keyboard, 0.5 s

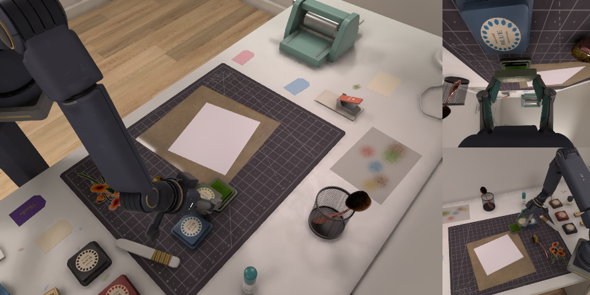R -61 663 388, 40 79 47, -76 0 65, 63. Camera 728, -3 78 62, 100 3 0

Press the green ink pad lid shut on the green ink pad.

> a2 f5 s2 i8 l7 x9
